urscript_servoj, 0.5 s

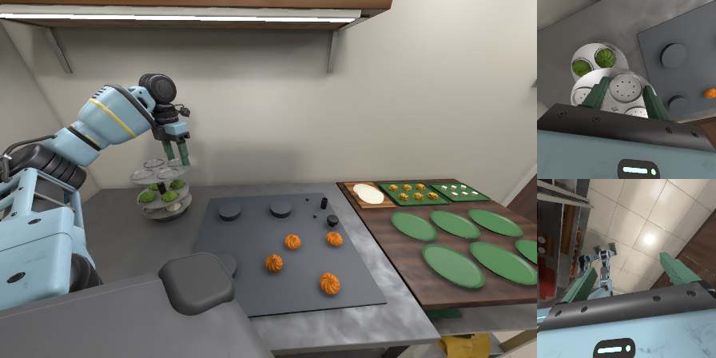R joints 44 124 12 120 -47 96 -149, 314 -386 1153, 0 0 -100, 0 -100 0, 110. L joints 114 98 -60 87 90 -116 9, 310 668 1059, -1 0 -100, 34 -94 0, 60. Torso joints 387. Base. Head 49 32. Camera 181 67 1312, 56 64 -52, 75 -66 0
servoj([0.7764, 2.1644, 0.2035, 2.0986, -0.8153, 1.6731, -2.5979]) # right
rq_move(0) # right
servoj([1.9839, 1.7180, -1.0412, 1.5201, 1.5634, -2.0250, 0.1531]) # left
rq_move(116) # left
set_torso([0.387])
set_base([0.000, 0.000, 0.0000])
set_head([0.8513, 0.5513])

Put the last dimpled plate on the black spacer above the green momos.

servoj([1.9472, 1.6815, -1.0141, 1.2911, 1.4516, -2.0026, -0.0623]) # left
rq_move(139) # left
